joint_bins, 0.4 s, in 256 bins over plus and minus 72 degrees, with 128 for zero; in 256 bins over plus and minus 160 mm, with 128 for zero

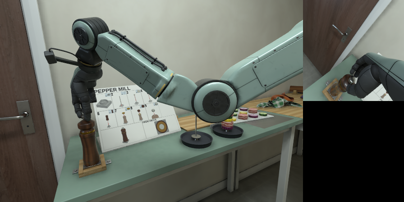R joints -16 53 75 -26 -100 34, 810 135 202, 0 0 -100, 87 -49 0, 34, tips 19 30 149, 31 83 150, 8 83 150, -13 48 79. Torso joints 589. Base. Camera 404 488 325, 40 -90 -19, -92 -39 -6

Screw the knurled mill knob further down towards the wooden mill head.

141 124 136 173 137 68 76 128 128 128 128 128 128 128 128 128 128 128 128 128 128 128 128
